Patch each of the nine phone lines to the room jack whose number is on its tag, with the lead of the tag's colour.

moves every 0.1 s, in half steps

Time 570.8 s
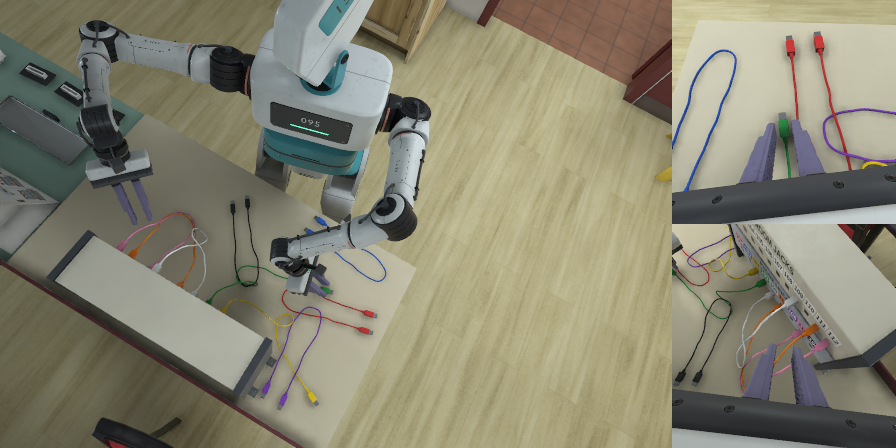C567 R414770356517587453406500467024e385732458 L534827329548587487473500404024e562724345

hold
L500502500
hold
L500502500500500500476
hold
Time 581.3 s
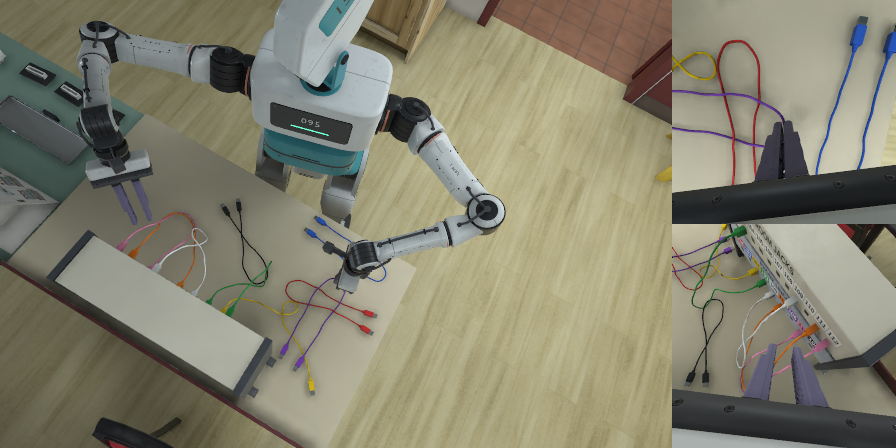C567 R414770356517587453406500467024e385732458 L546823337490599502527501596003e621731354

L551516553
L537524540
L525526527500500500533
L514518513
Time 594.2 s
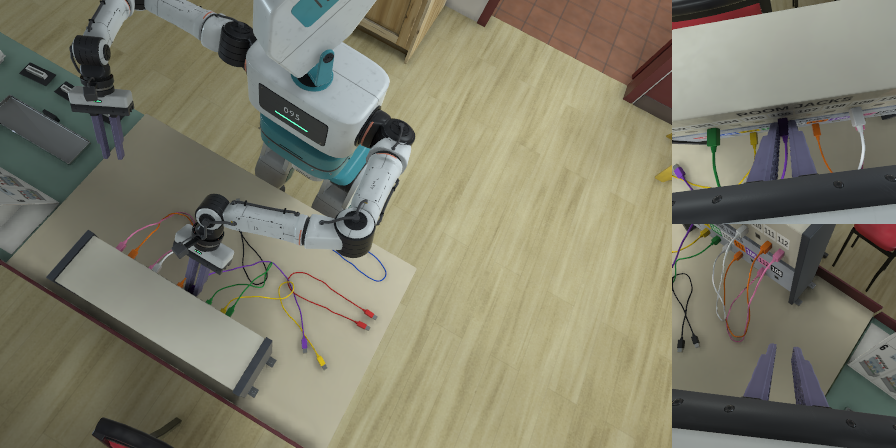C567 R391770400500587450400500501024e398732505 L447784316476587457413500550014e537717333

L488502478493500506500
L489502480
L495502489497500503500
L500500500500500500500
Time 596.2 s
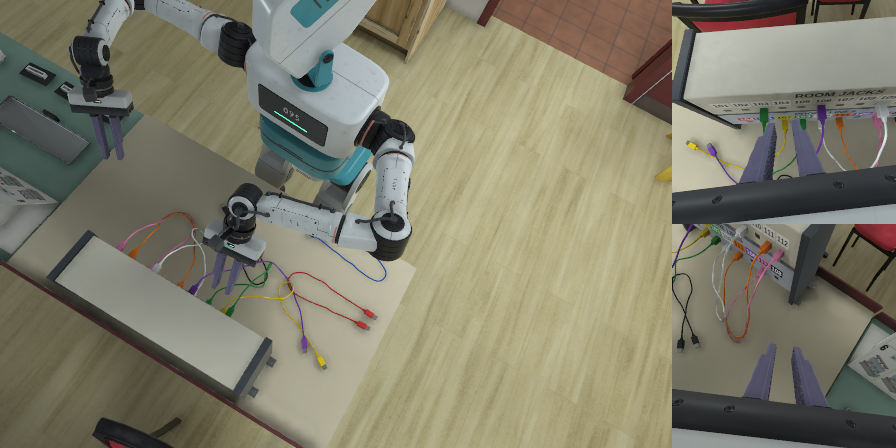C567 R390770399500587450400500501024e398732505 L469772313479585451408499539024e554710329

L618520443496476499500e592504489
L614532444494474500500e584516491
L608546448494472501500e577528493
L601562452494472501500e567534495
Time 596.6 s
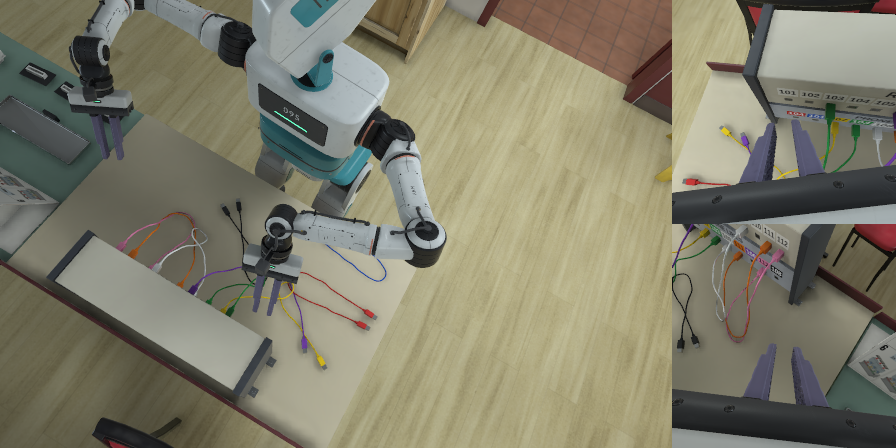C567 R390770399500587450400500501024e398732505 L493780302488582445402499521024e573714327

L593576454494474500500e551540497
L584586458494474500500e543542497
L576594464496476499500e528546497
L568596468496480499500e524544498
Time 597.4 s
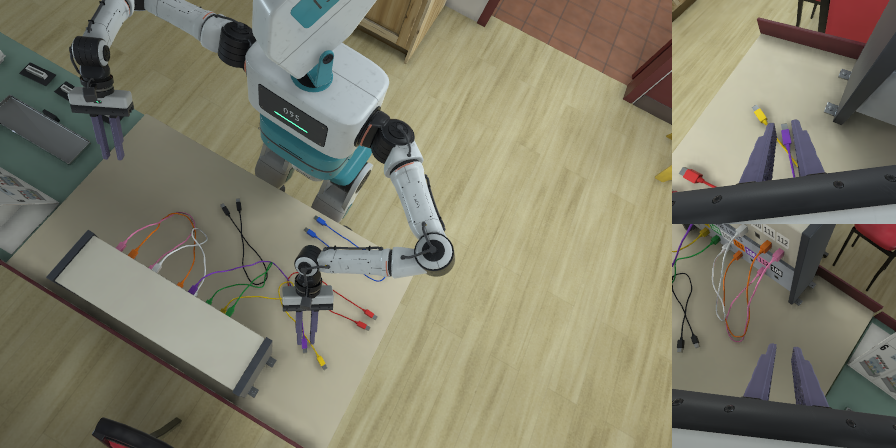C567 R390770399500587450400500501024e398732505 L520816289503579438400500495024e586731327

L498518500
hold
hold
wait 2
L500520500500498500500
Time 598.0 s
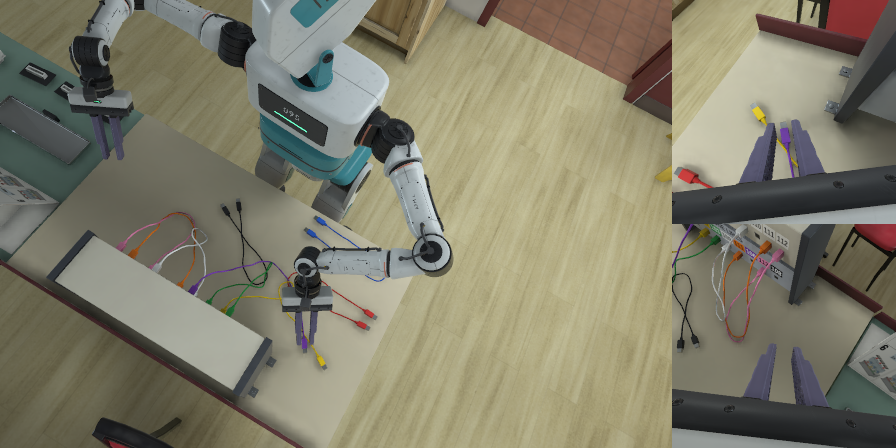C567 R390770399500587450400500501024e398732505 L519817289503579438400500495024e585732326

L500542500500494500500
L500548502500494500500
L500542502500494500500
L500526502
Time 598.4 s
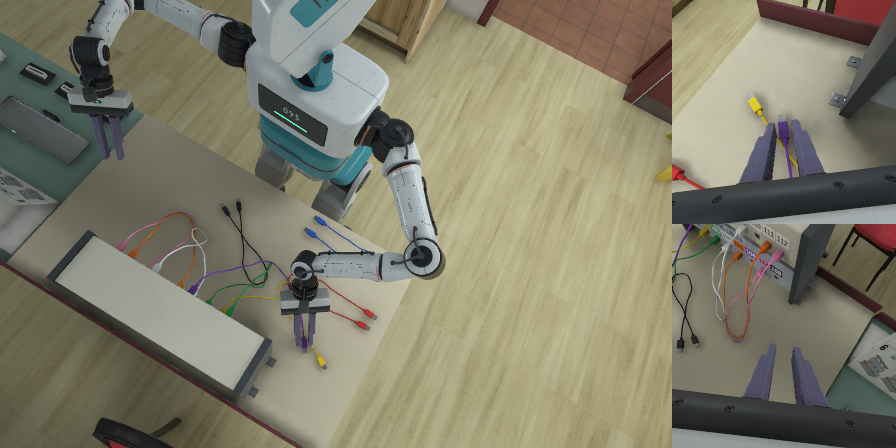C567 R390770399500587450400500501024e398732505 L520827289506579439400500491024e581737326

hold
hold
L500502500500500500476
hold
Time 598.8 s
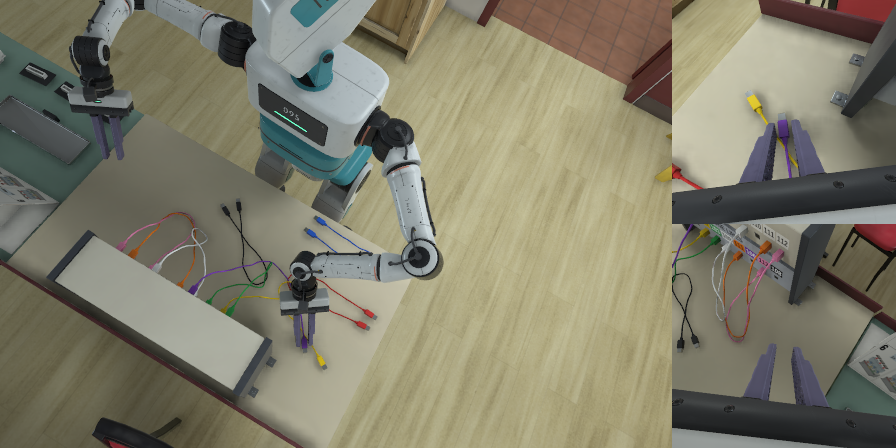C567 R390770399500587450400500501024e398732505 L520827290506578438401500490024e581738326

hold
hold
hold
hold
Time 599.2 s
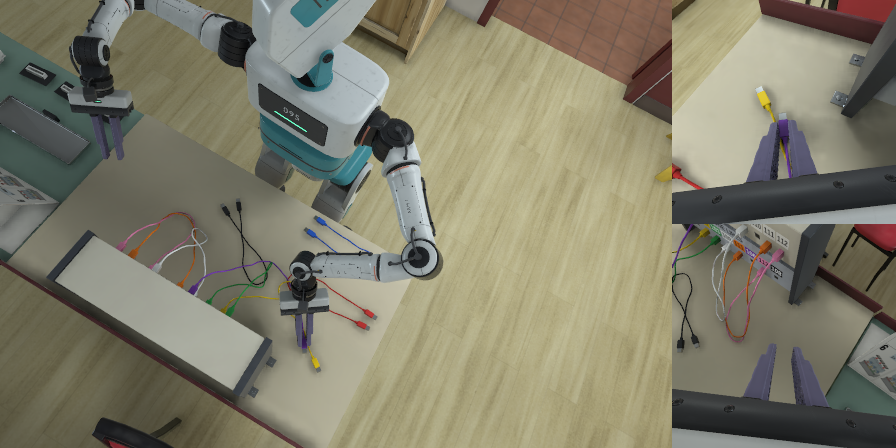C567 R390770399500587450400500501024e398732505 L520827290506578438401500490014e581738325

hold
hold
L496478501e502482500
Re500498502 L493448504e506468500
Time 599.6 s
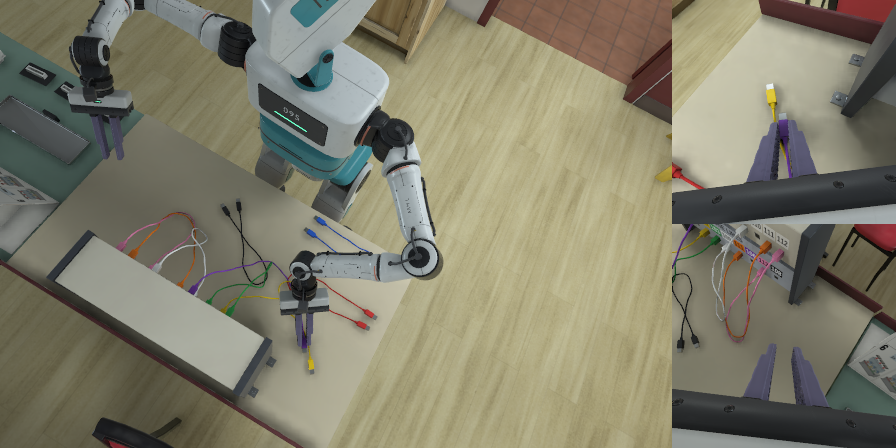C567 R390770399500587450400500501024e398732505 L519826290506579438401500490014e581737325

L489418505500502500500e513458503
L487398507500504500500e518454506
L485384506502508500500e521448509
L483378506500512498500e521444511
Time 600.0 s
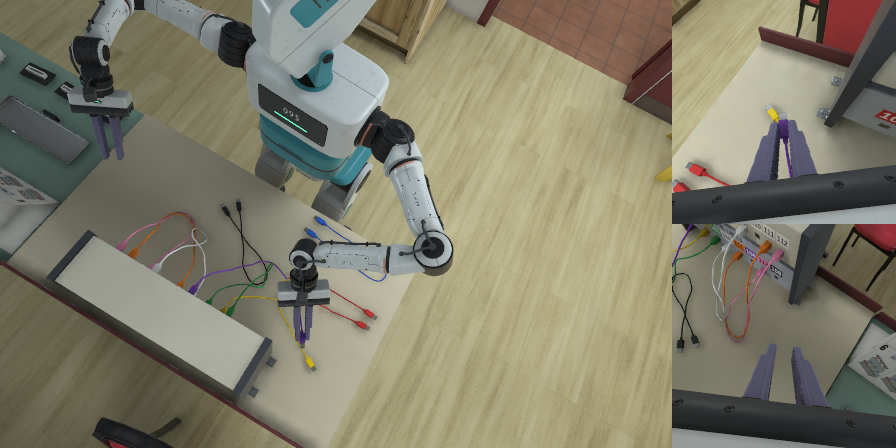C567 R390770399500587450400500501024e398732505 L516805291503579439400499494014e585727327

L478378510500514498500
L471380516500514500500
L456388523500514500500
L438400532500516500500e464450505
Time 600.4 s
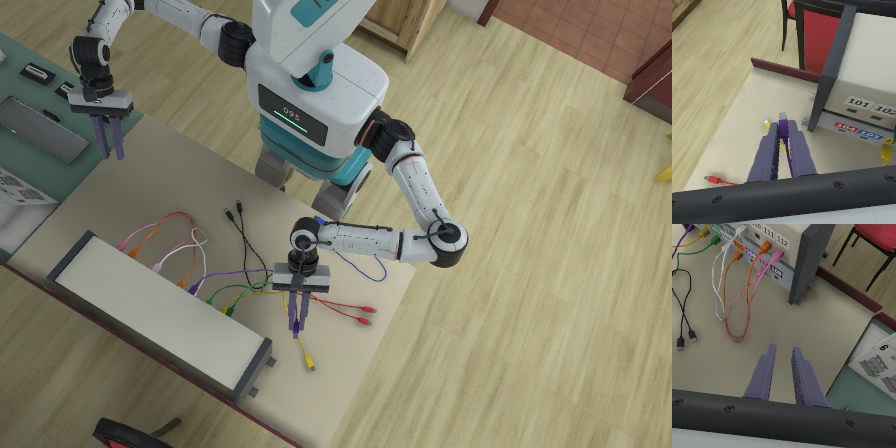C567 R391770399500587450400500501024e398732505 L510779295497579439400500505014e586716329

L416426544500516500500e436452502
L400450554500518500500e418460500
L393468558498518500500e408470503
L390478561498518500500e404480506
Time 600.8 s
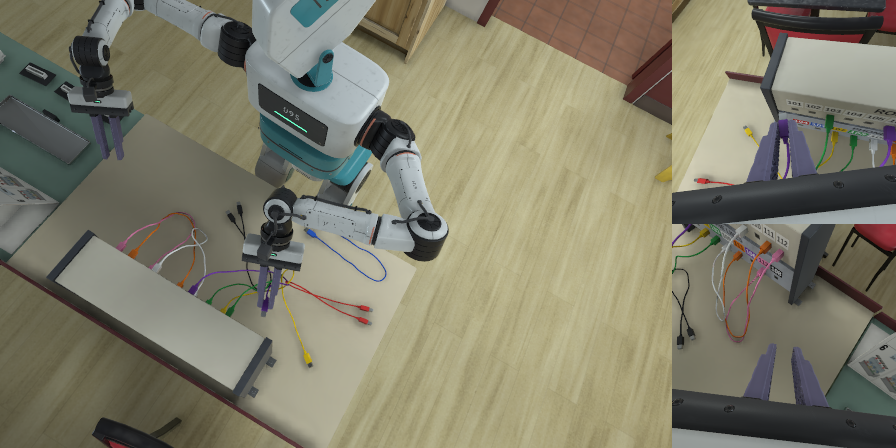C567 R390770399500587450400500501024e398732505 L489766305490579439402500517014e569707329

L388484564500520500500e404484512
L388484562500520502500e408482519
L388484562500518502500
L390486563500518502500
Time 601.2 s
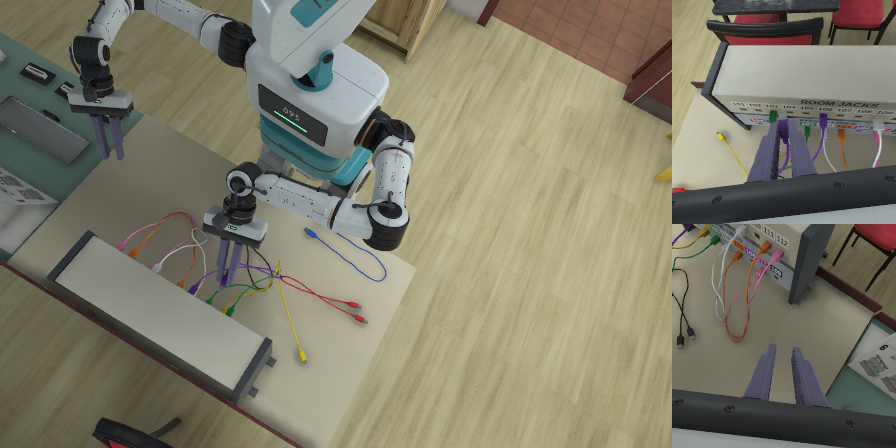C567 R390770399500587450400500501024e398732505 L465762319482579441405501531014e548704333

L388488564500518502500
L390490561499516502500e410498544
L390498561499514502500e408500552
L392512561500512502500
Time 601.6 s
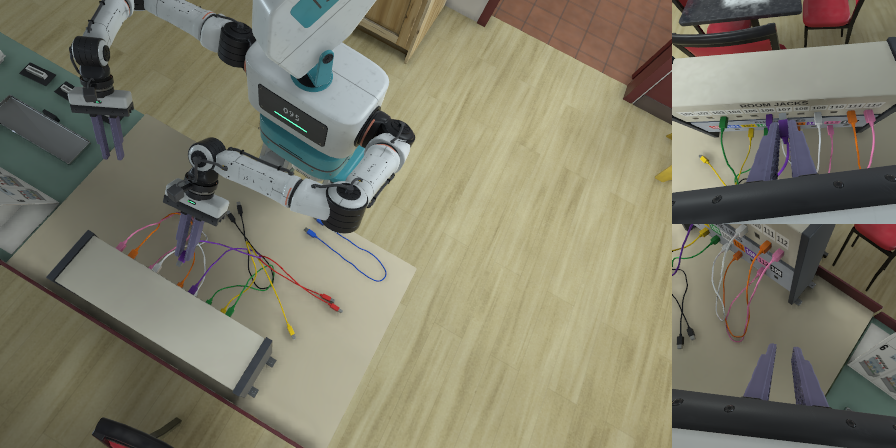C567 R390770399500587450400500501024e398732505 L441761333475579443409500541014e527704343

L406544551500512502500
L424576536499512502500
L453590518499510502500
L477590506500506500500e480542503
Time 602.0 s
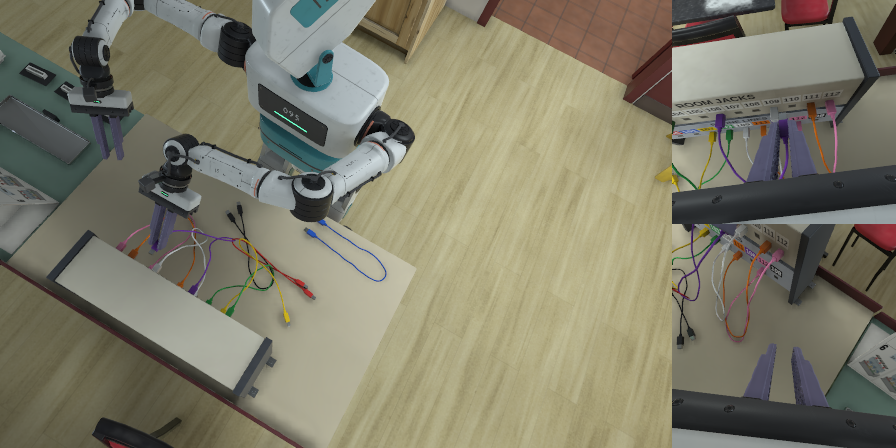C567 R390770399500587450400500501024e398732505 L424774341470578446412500548014e513713350

L491582496500504500500e491536496
L497572495e495534495
L503568495e495534495
L506566492e500534492
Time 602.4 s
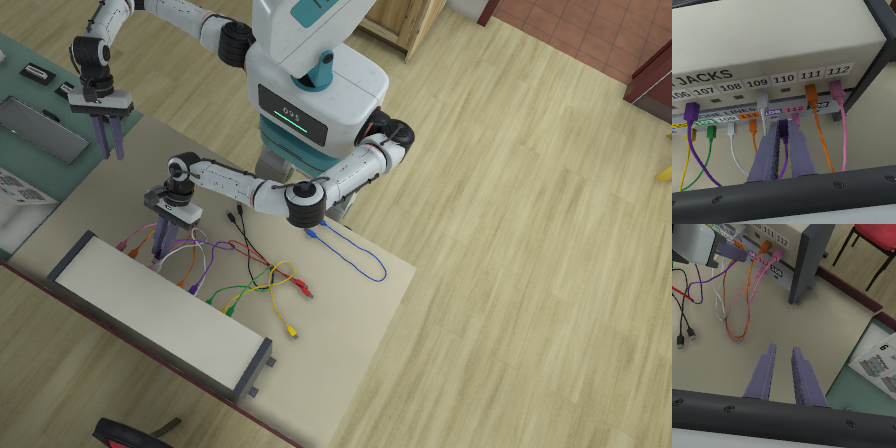C567 R390770399500587450400500501024e398732505 L423791340469578446413500550014e511721349

L517562487e507528486
L524558481
L519554485
L510548491
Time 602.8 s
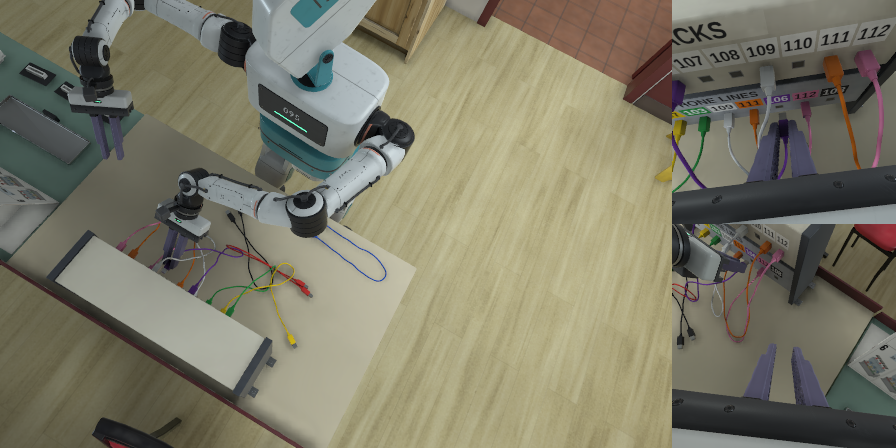C567 R390770399500587450400500501024e398732505 L426804337469578446413500550014e513727346

L503530497
hold
hold
hold
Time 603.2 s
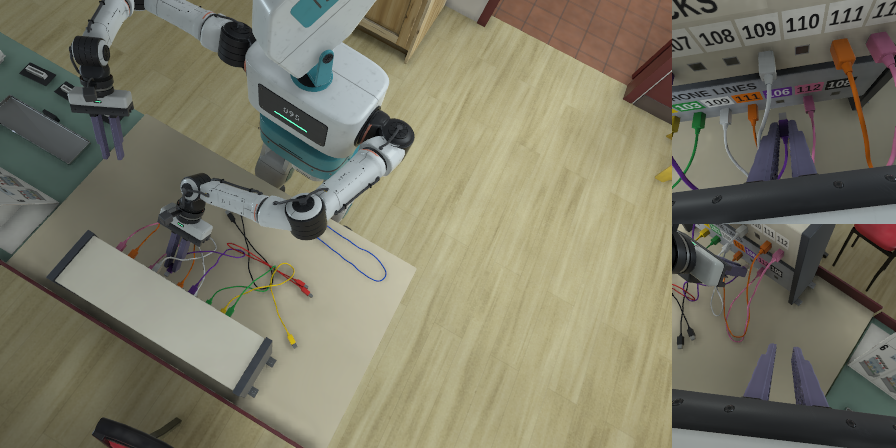C567 R390770399500587450400500501024e398732505 L427808337469578446413500550014e513729346

L495500487
L487502474
L487502474
L489500482
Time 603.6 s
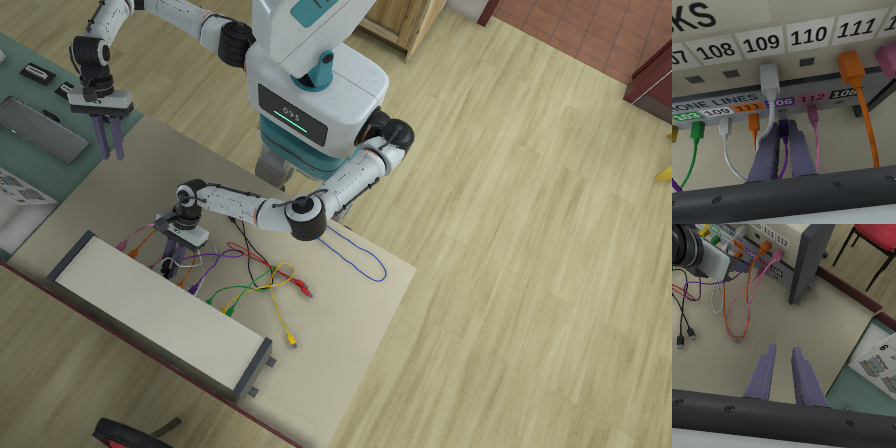C567 R390770399500587450400500501024e398732505 L425808333469579446413500550014e513730346

L490498486
L493500487
L496500491
L497500495500500500500
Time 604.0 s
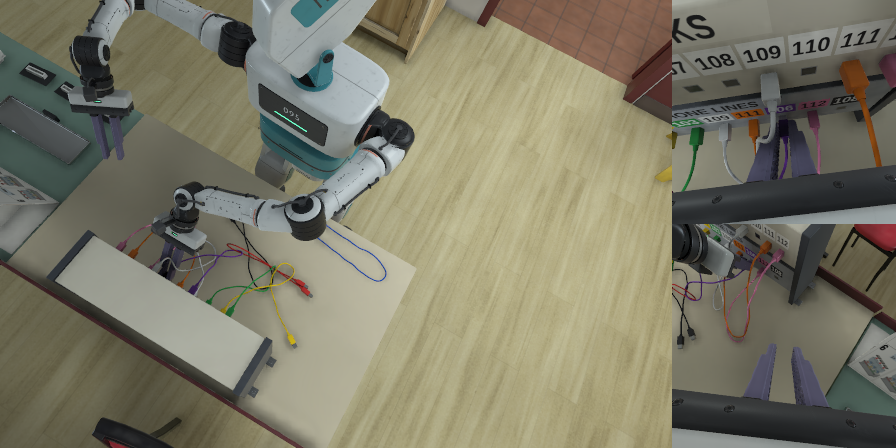C567 R391770399500587450400500501024e398732505 L424808331469579446413500550014e513731346

hold
hold
L493500489e499496502
L489502482e499500502
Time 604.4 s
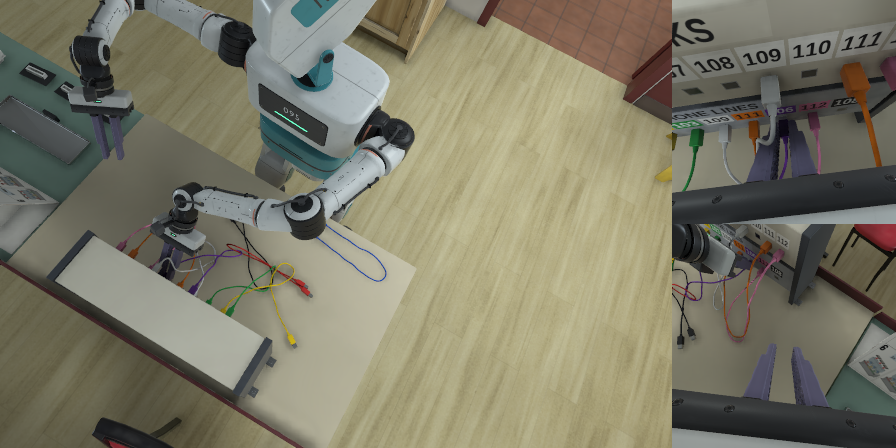C567 R391770399500587450400500501024e398732505 L423808330470579447413500550014e512731347

L486502479e499504502
L485502475497500503500e499504502
L489504480495500505500
L489504482493502506500
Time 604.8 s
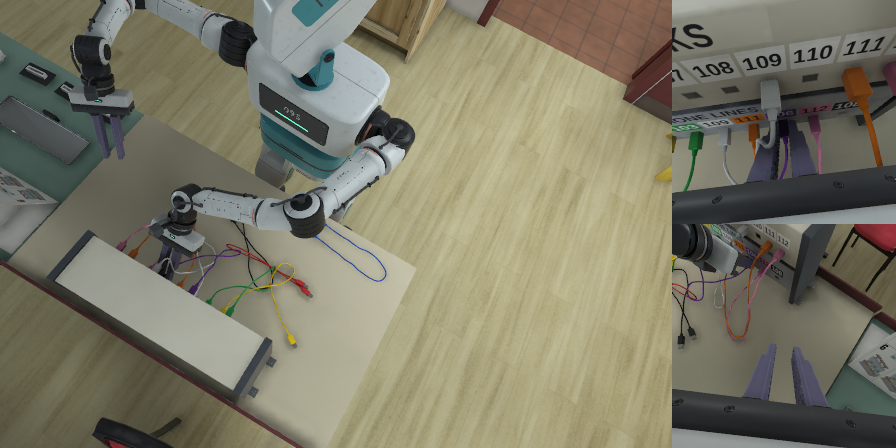C567 R391770400500587450400500501024e398732505 L423808329469578446413500549014e512731347

L496502491497502503500
L500500500502500500500
L500500502
L500500502
hold
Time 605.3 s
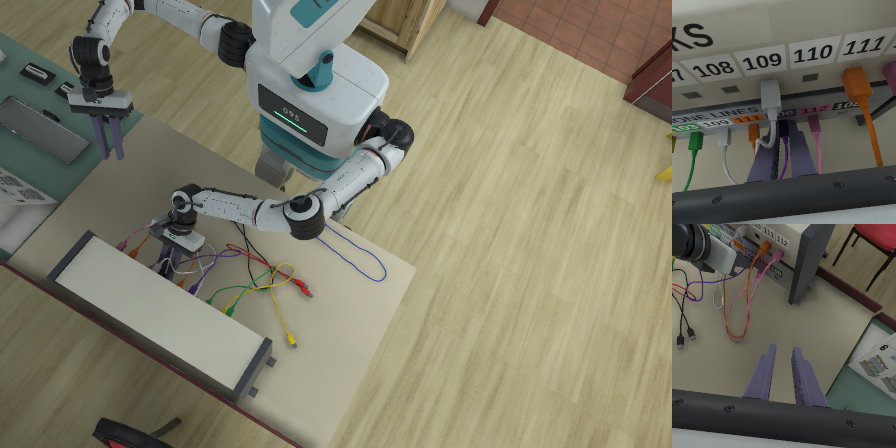C567 R390770399500587450400500501024e398732505 L423808329469578446413500549014e512731347

hold
L500500502500502500510
hold
hold
hold
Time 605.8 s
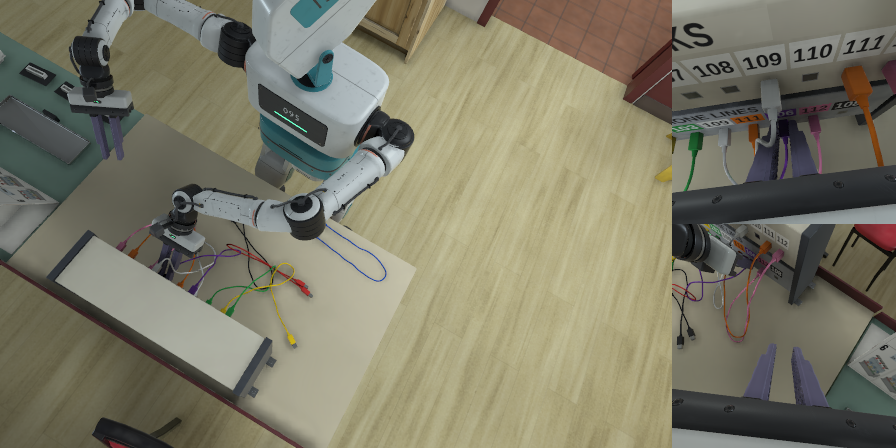C567 R390770399500587450400500501024e398732505 L423808329469578446413500550015e512731347

hold
hold
L505488505
L513470519
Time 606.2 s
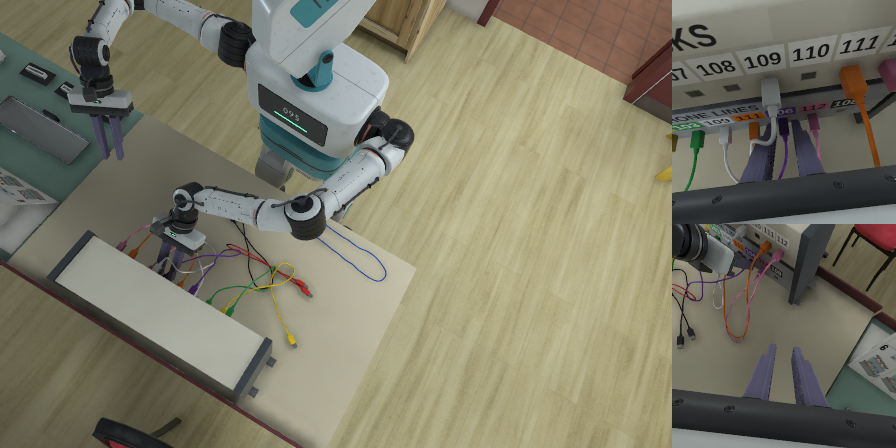C567 R390770399500587450400500501024e398732505 L424806331469578446414500550024e513730347

L521446536
L527426551e514446497
L533412558502498500500e515436500
L537406563e514436505
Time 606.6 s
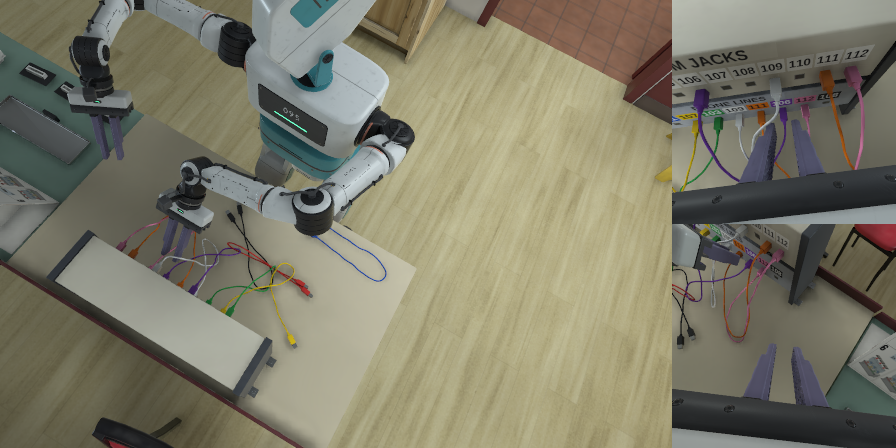C567 R390770399500587450400500501024e398732505 L430790342469579447413499550024e516720345

L548416550500494498500e519442503
L568436522500484498500e528452495
L585464487500476500500e540468479
L597492451500472500500e553486466
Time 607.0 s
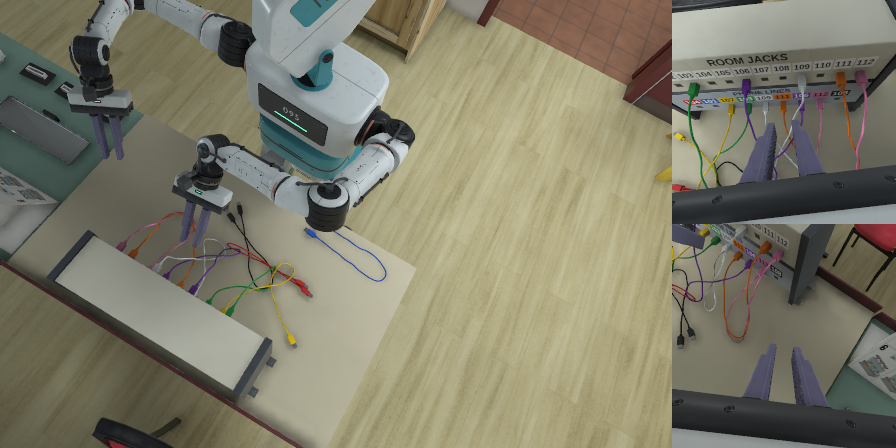C567 R390770399500587450400500501024e398732505 L445778344475578443408499539024e522709344

L599508427501468498500e562498459
L599510419501466498500e564500461
L599504419500464498500e564496467
L600500421500462498500e565498471
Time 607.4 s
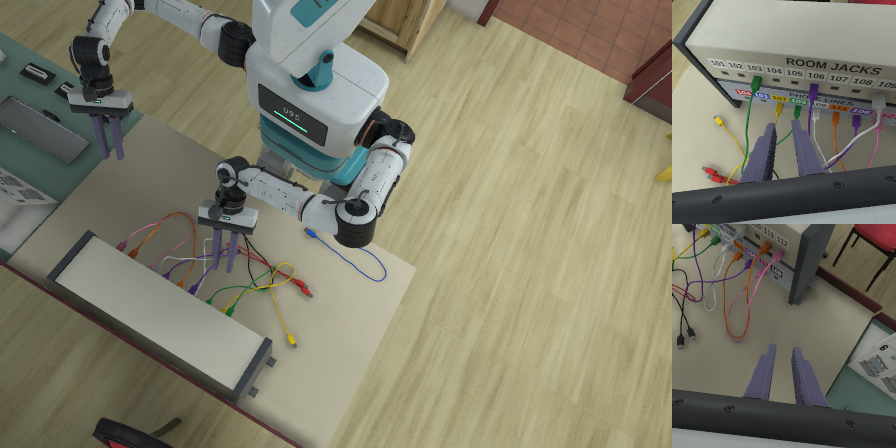C567 R390770399500587450400500501024e398732505 L467779327491579439401500515024e536709335

L600498421500462498500e565502473
L597498420500462500500e566502477
L597506420500462500500e565508479
L596516422500462498500e560514483
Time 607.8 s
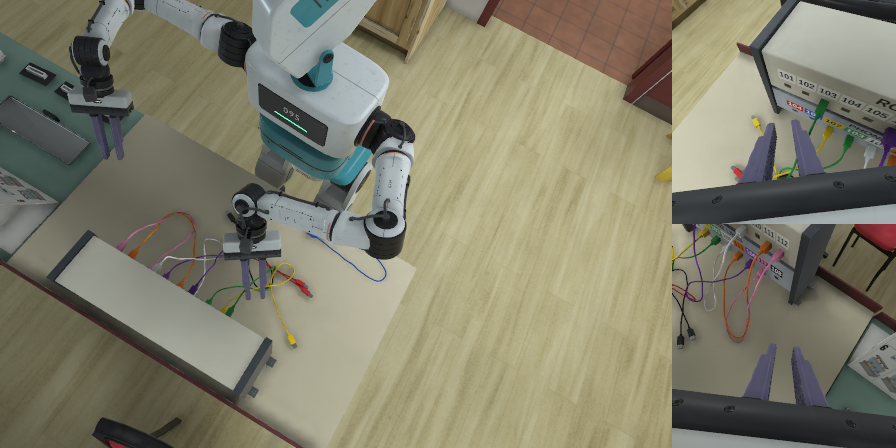C567 R390770399500587450400500501024e398732505 L488780310508579439401499486024e551710330

L590532425500462498500e550520485
L584548431500464500500e542528485
L572568442500468500500e531536486
L557592457500470500500e509548487
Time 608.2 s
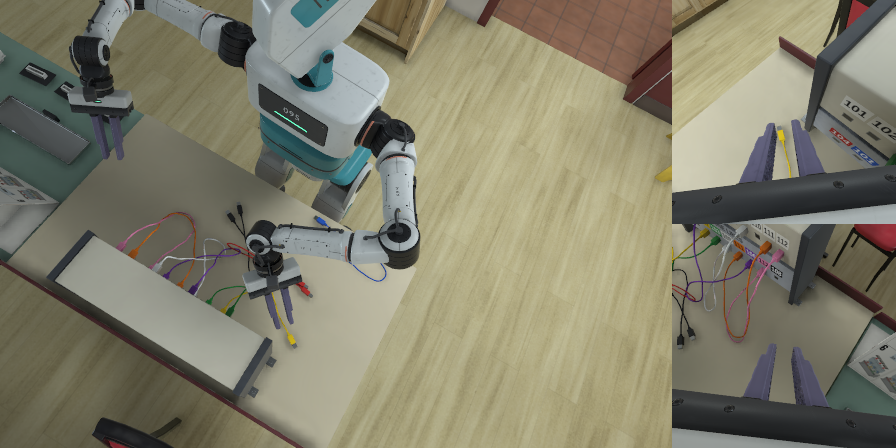C567 R391770399500587450400500501024e398732505 L506792296524579444408500461024e561716327

L542604469500474498500e493554489
L526606481500478498500e482556492
L515592492498484500500e478552495
L506570499e485538498
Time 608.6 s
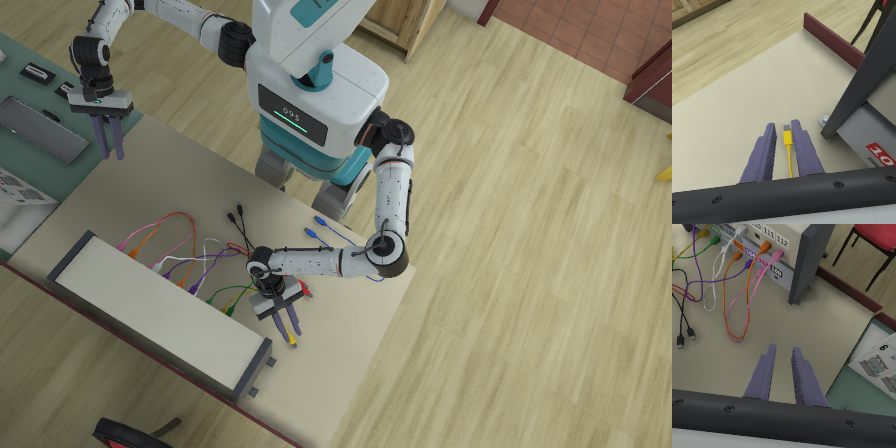C567 R390770399500587450400500501024e398732505 L511814292532579447415500448024e557728325

L500542500
L498518500
hold
L500500500
hold
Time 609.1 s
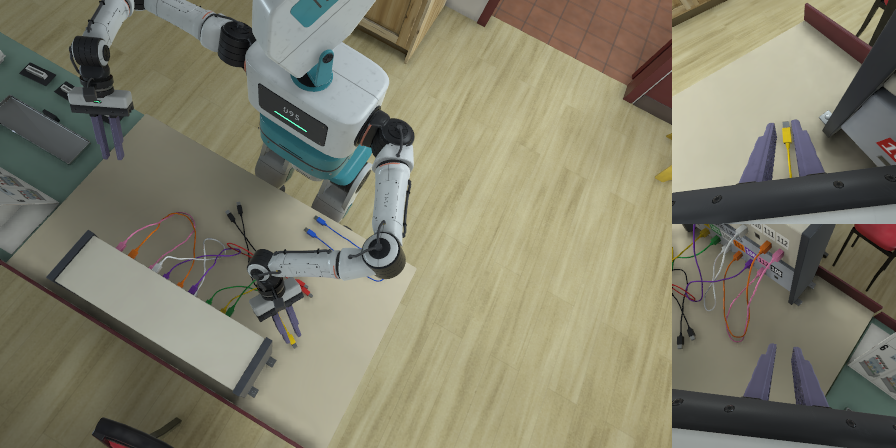C567 R390770399500587450400500501024e398732505 L511818292532579447415500448024e556731325

L500512500
L498532500502504500500
L496548501
L496550501500504500500
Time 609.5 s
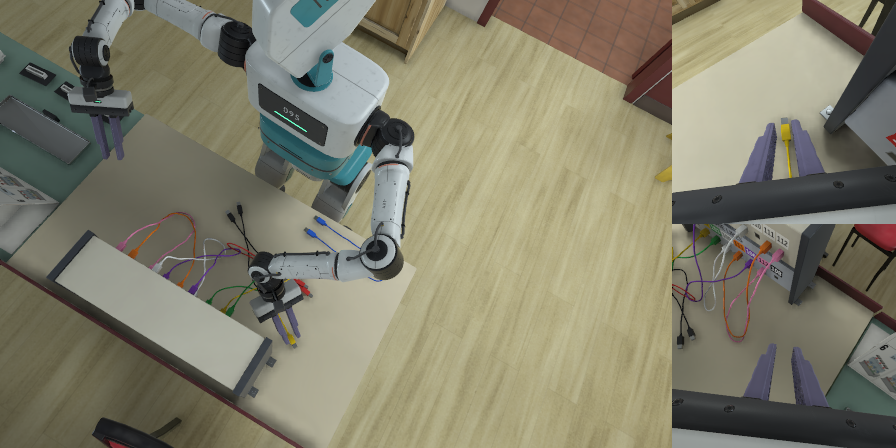C567 R390770399500587450400500501024e398732505 L511824292531579447414501449024e555734325

L498536500498504500500
L500518500
L500504500
L500504500502500500476
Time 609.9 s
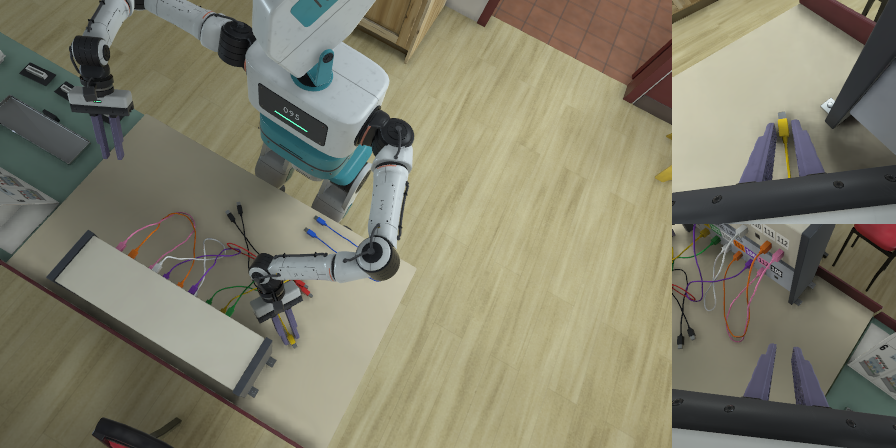C567 R390770400500587450400500501024e398732505 L510828292530578446413500451024e554737325

hold
hold
L500504500500500502500
hold
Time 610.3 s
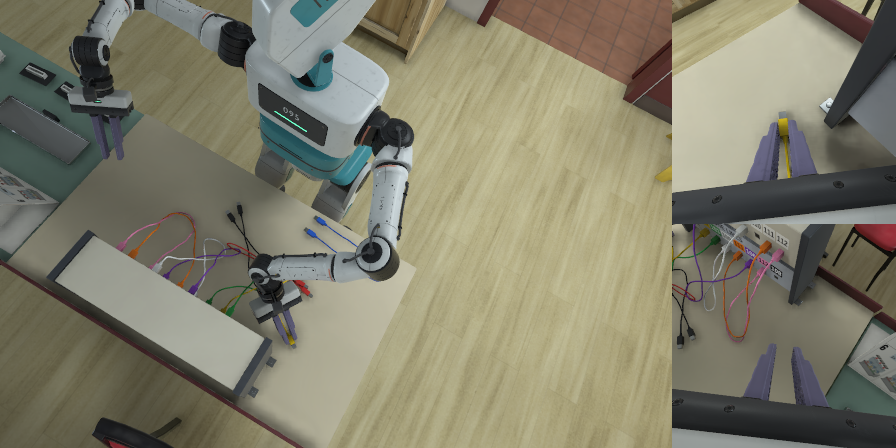C567 R390770399500587450400500501024e398732505 L510828292530579446413500451014e554737325

hold
hold
hold
L500478502e501482498
Re500500498 L497448503e506464499
